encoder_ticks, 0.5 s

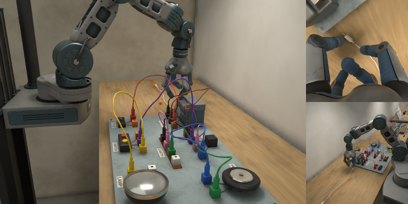R joints 60 -76 28 96 -10 55 -79, 527 6 925, -3 10 -99, -23 97 10, 10, tips 0 -51 157, 22 0 157, 0 -23 109, -22 0 157. Torso joints 593. Base. Camera 250 -1026 1247, 16 93 -32, 99 -17 1
2732,1185,2371,3144,1930,2673,1149,10,0,-51,157,22,0,157,0,-23,109,-22,0,157,593,0,0,2048

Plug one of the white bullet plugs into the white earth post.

2756,1157,2435,3149,1945,2603,1129,9,0,-51,157,22,0,157,0,-23,110,-23,0,157,593,0,0,2048
